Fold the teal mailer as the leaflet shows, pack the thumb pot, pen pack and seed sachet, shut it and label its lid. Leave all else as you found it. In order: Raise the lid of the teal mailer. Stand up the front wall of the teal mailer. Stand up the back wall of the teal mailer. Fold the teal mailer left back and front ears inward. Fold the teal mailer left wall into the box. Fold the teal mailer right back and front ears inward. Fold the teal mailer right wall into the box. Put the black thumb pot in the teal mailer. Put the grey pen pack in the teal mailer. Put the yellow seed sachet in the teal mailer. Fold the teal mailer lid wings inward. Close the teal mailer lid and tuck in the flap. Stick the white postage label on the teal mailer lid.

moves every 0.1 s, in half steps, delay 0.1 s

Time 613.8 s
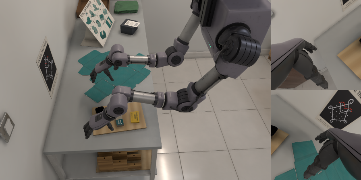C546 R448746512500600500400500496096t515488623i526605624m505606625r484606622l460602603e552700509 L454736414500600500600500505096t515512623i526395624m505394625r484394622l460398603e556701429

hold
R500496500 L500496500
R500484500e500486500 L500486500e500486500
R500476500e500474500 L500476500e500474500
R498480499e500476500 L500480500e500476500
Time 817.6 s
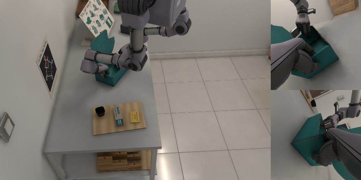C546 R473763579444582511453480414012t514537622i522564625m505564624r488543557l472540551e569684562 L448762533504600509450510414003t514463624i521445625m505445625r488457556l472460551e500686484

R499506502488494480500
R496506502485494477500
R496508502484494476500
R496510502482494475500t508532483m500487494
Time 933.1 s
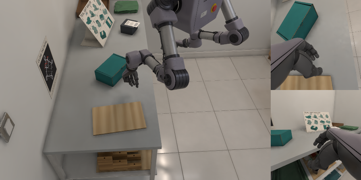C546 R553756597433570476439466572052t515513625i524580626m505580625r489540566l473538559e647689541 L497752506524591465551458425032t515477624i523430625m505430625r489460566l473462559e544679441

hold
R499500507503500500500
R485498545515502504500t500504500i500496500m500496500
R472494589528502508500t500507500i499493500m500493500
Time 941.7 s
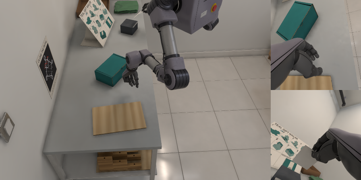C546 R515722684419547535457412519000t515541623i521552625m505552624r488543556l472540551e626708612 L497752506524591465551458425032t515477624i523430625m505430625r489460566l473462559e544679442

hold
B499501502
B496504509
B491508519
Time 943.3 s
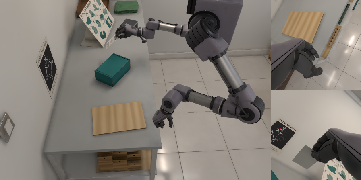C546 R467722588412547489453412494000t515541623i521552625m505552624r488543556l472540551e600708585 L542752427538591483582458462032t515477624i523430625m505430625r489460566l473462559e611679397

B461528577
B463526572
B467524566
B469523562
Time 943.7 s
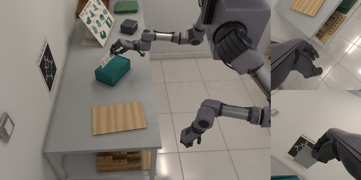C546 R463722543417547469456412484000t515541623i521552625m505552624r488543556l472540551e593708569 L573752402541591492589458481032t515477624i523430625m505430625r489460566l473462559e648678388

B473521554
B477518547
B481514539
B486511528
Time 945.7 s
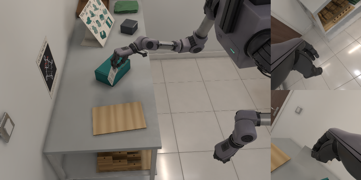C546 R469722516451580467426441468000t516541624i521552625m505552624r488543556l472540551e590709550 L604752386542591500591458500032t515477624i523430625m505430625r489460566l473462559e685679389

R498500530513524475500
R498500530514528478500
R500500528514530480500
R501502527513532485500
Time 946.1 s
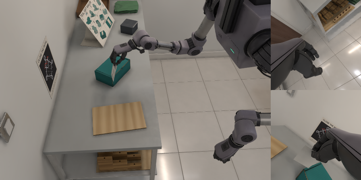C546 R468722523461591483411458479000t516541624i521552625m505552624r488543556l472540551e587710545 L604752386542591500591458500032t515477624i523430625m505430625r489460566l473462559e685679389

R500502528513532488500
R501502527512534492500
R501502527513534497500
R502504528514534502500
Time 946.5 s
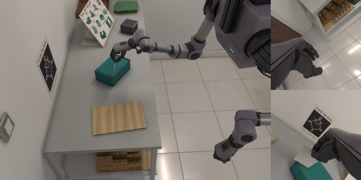C546 R469722530466594500406466500000t516541624i521552625m505552624r488543556l472540551e584711536 L604752386542591500591458500032t515477624i523430625m505430625r489460566l473462559e685679389

R502504528515534504500
R502506528514534509500
R502506528514532514500t501510496m500496498
R504506529515528520500
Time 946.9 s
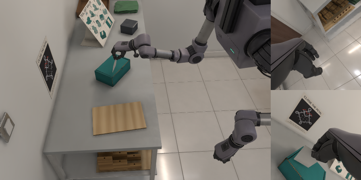C546 R469723538463591518410460520000t516541624i521552625m505552624r488543556l472540551e585712529 L604752386542591500591458500032t515477624i523430625m505430625r489460566l473462559e685679389

R504506529513524524500
R504506529512520526500
R504506529512518529500
R503504531511512533500
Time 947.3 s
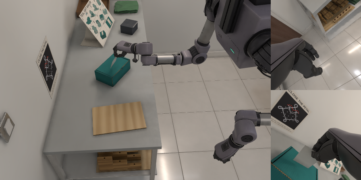C546 R469723545452581533424443530000t515541624i521551625m505552624r488543556l472540551e590713529 L604752386542591500591458500032t515477624i523430625m505430625r489460566l473462559e685679389

R504506532512506536500
R506508534512502536500
R504508532509498536500
R503506531507492535500
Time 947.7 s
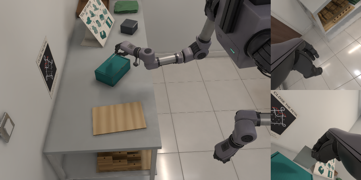C546 R469724552435563542443422528000t515541623i521551625m505552624r488543556l472540551e594712538 L604752386542591500591458500032t515477624i523430625m505430625r489460566l473462559e685679389

R503508531507486532500
R499526523505488522500
R491548514
R491542505
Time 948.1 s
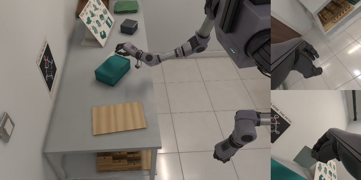C546 R469728557421547539458412520000t515541623i521551625m505552624r488543556l472540551e595709550 L605752387542591501591458500032t515477624i523430625m505430625r489460566l473462559e685679389

hold
hold
R500500500
hold
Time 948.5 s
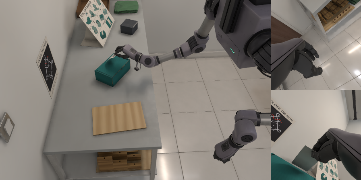C546 R468732558421547539458412520000t515541623i521551625m505552624r488543556l472540551e592709550 L605752386542591500591458500032t515477624i523430625m505430625r489460566l473462559e685679389

R496508502500502500500
R492520504500508500500
R497526500500508500500
R506526492
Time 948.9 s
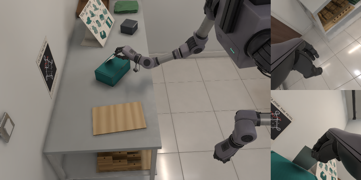C546 R467734558422547542459412522000t515541623i521551625m505552624r488543556l472540551e590709548 L604752386542591500591458500032t515477624i523430625m505430625r489460566l473462559e685679389

R515528492
R515526492
R512528492
R512528492
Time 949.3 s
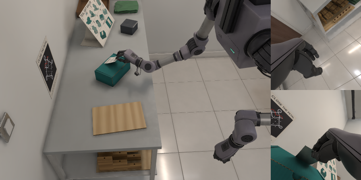C546 R470740557422547542459412522000t515541623i521551625m505552624r488543556l472540551e591710546 L604752386542591500591458500032t515477624i523430625m505430625r489460566l473462559e685679389

R511528493
R509528495
R505526497
R505524497
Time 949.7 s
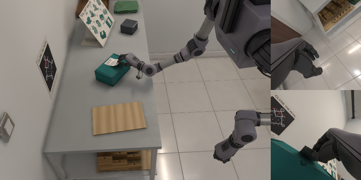C546 R472746555422547542459412522000t515541623i521551625m505552624r488543556l472540551e590710544 L604752386542591500591458500032t515477624i523430625m505430625r489460566l473462559e685679389

R503516497
hold
hold
hold
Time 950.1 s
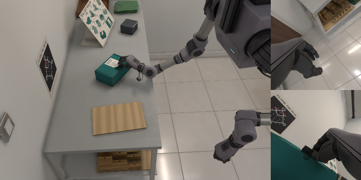C546 R472749555422547542459412522000t515541623i521551625m505552624r488543556l472540551e589711543 L604752386542591500591458500032t515477624i523430625m505430625r489460566l473462559e685679389

hold
hold
R500500503
Ri499491496m500497499
hold
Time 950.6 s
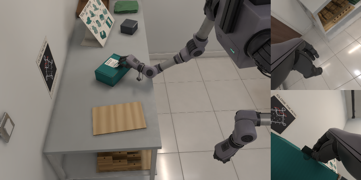C546 R472749555422547542459412522000t515541623i521551625m505552624r488543556l472540551e589711543 L604752386542591500591458500032t515477624i523430625m505430625r489460566l473462559e685679389

hold
Rt500498500i500503501m500503500
Rt500497500
Rt499496500m500503500
Rt499496500i500503500m500503500
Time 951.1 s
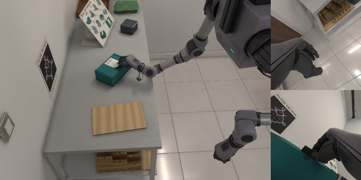C546 R472749555422547542459412522000t515540623i521553626m505554624r488543556l472540551e589711543 L604752386542591500591458500032t515477624i523430625m505430625r489460566l473462559e685679389

Rm500503500
Rt500500501i500503501m500503500
Rt500502501i500503501m500503500
Rt500503501i500503500m500503500
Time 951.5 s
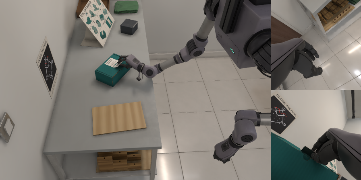C546 R472749555422547542459412522005t515537623i521556626m505557624r488543556l472540551e589711543 L604752386542591500591458500032t515477624i523430625m505430625r489460566l473462559e685679389

Rt501505500i500503500m500503499
Rt501504499m500503500
Ri500504500m500504500
Rt500498499i500503500m500505501
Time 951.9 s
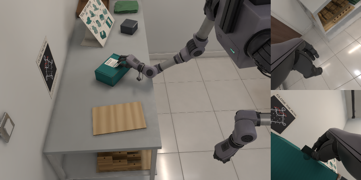C546 R473749555422547542459412522004t515541624i522560627m505561624r488543556l472540551e589711543 L604752386542591500591458500032t515477624i523430625m505430625r489460566l473462559e685679389

Rt499496500i500504500m500505501
R499498502493500489500t499495500i500506501m500505501
R496496505483502473500t499495500i501506501m500505501
R496496505480502465500i501506501m500505501
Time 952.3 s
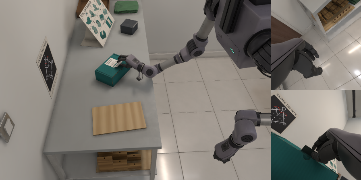C546 R472749555424550541456414524012t515539623i522564627m505567625r488543556l472540551e590711544 L604752386542591500591458500032t515477624i523430625m505430625r489460566l473462559e685679389

R496496502480500462500t500500499i500505501m500505501
R494494500480500462500t501505499i500505500m500504500
R493496502480500462500t501507499i500504500m500504500
R495498503478500464500t501505500i500503500m500504500
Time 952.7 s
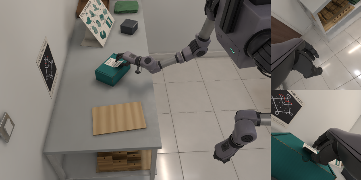C546 R472749556442575532434434536020t515538623i523572628m505573626r488543556l472540551e594711543 L605752386542591500591458500032t515477624i523430625m505430625r489460566l473462559e685679389

R495500503480500462500i500505500m500505500
R493502502480500462500i500505500m500505500
R493502502480500462500m500505500
R495502503483500465500i500505500m500505500
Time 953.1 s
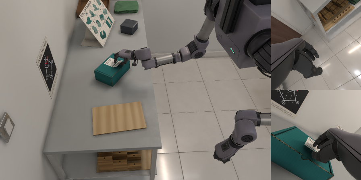C546 R471750556465592518419461544020t516542623i523577628m505578626r488543556l472540551e589711540 L605752386542591500591458500032t515477624i523430625m505430625r489460566l473462559e685679389

R496500502486500470500i500505500m500505500
R496500502487502476500m500505500
R496500502488502477500i500504500m500505500
R496502502490500478500i500504500
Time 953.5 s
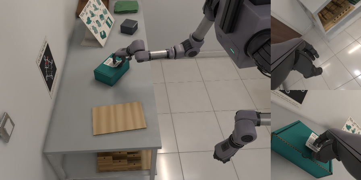C546 R471750556487599506413485547026t516542623i524582628m505584626r488543556l472540551e581709541 L604752386542591500591458500032t515477624i523430625m505430625r489460566l473462559e685679389

R495500503488500477500
R496500502488500477500i500503499
R497506503488500477500
R500508500491500482500
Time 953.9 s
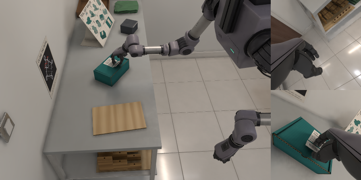C546 R470750556503600498412504548029t516542623i524585628m505588626r488543556l472540551e572707543 L604752386542591500591458500032t515477624i523430625m505430625r489460566l473462559e685679389

Ri500505500
R505512497498500496500i501507500
hold
R504514498t500501500
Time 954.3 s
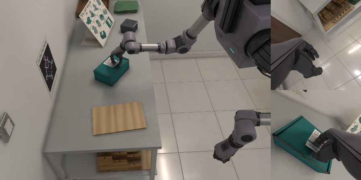C546 R470749556509599495412511547028t516543622i524585627m505588626r488543556l472540551e569705544 L604752386542591500591458500032t515477624i523430625m505430625r489460566l473462559e685679389

Rt499494500
Rt498488502
Rt497485504
Rt497485503
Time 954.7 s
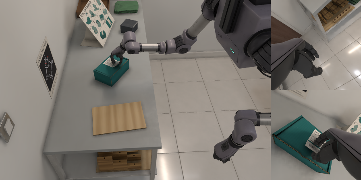C546 R470749556509599495412511547035t515536623i524585627m505588626r488543556l472540551e569705544 L604752386542591500591458500032t515477624i523430625m505430625r489460566l473462559e685679389

Rt497485502m500501500
Rt497486501
Rt498485500
Rt498486499
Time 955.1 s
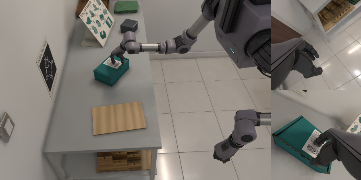C546 R470749556509599495412511547054t511518627i524585627m505588626r488543556l472540551e569705544 L604752386542591500591458500032t515477624i523430625m505430625r489460566l473462559e685679389

Rt498486499
Rt498486498
Rt498486498
Rt498487497
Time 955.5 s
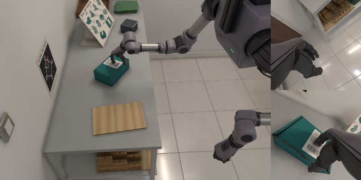C546 R470749556509599495412511547071t508501625i524585627m505588626r488543556l472540551e569705544 L604752386542591500591458500032t515477624i523430625m505430625r489460566l473462559e685679389

Rt499490498
R504508498t499492498
R504500498t499494498
R503490500t499493497
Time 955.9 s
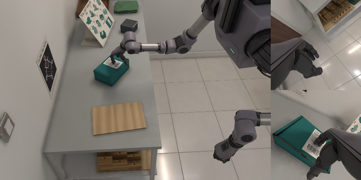C546 R471749556510599494413511547085t507488622i524587627m505588626r488543556l472540551e569705544 L604752386542591500591458500032t515477624i523430625m505430625r489460566l473462559e685679389

R500484500i500503499
R484484510500502500500i500502499
R465492520502506501500i500502499m500502499
R454496527502508501500t500501500i500501499
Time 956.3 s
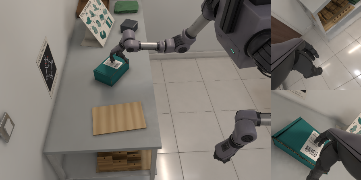C546 R468746558510599494413512548093t506482620i525592626m505588626r488543556l472540551e567704544 L605752386542591500591458500032t515477624i523430625m505430625r489460566l473462559e685679389

R454498527500506503500m500502500
R469508518502504501500t500501501
R488518508502502501500t500501501i500498500
R500522500
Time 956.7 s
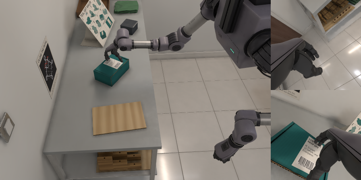C546 R460747562509599494415511552093t506483620i525592626m505591626r488543556l472540551e558700544 L604752386542591500591458500032t515477624i523430625m505430625r489460566l473462559e685679389

R503520500t500498499i500499500
R500512500
hold
Rt500499500i500504499
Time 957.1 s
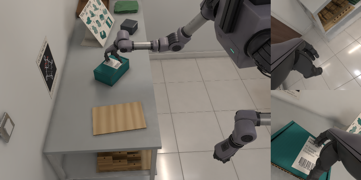C546 R460749562508600495415509552092t506482619i524589626m505588625r488543556l472540551e558700543 L604752386542591500591458500032t515477624i523430625m505430625r489460566l473462559e685679389

Rt500501500i500505499
Ri501506499
Rt499500500m500502500
Rt500502501i500501500
Rt500501501i500497501
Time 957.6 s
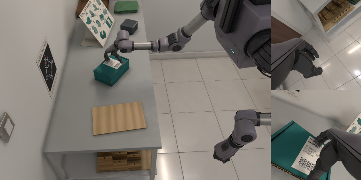C546 R460749562508600495415509552093t506482620i525593625m505588625r488543556l472540551e558700543 L604752386542591500591458500032t515477624i523430625m505430625r489460566l473462559e685679389

Rt500499500
R505504497i500498501
R507496495i500499500m500500501
R507490495i500498500m500500501
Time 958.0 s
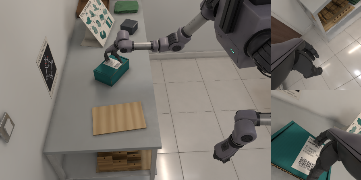C546 R460749562508600495415509552094t506482620i525593625m505590625r488543556l472540551e559700543 L604752386542591500591458500032t515477624i523430625m505430625r489460566l473462559e685679389

R505484497
R523486485
R547494469m500500499
R563502459
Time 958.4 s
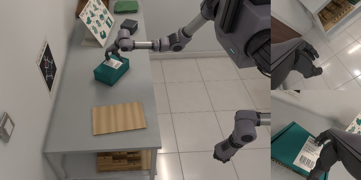C546 R462746561508600495415510552094t505482619i525591625m505590626r488543556l472540551e561701544 L604752386542591500591458500032t515477624i523430625m505430625r489460566l473462559e685679389

R565502460
R549508470
R528520482
R509522492
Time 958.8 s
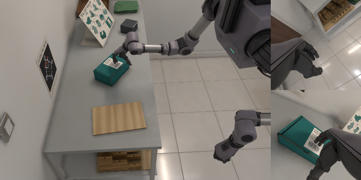C546 R475747553508600495415510552094t505481619i525591625m505590625r488543556l472540551e573707542 L605752386542591500591458500032t515477624i523430625m505430625r489460566l473462559e685679389

R501518498
R500510500
Ri500502500
Ri500502500
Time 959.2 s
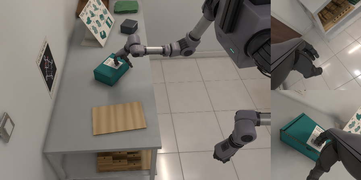C546 R476750552508600495415509552093t505482619i524589625m505589625r488543556l472540551e575708541 L604752386542591500591458500032t515477624i523430625m505430625r489460566l473462559e685679389

hold
hold
R504484498
R504462498501500498500
R509454495506500508500i500499500
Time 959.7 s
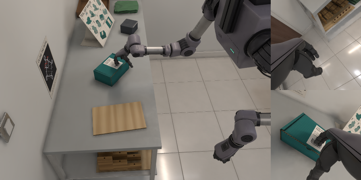C546 R477749552508600495415510552094t505482619i524590625m505590625r488543556l472540551e575708541 L604752386542591500591458500032t515477624i523430625m505430625r489460566l473462559e685679389

R519462487513500519500i500499500
R525468482515500526500
R524468484515500526500
R523466485515500526500
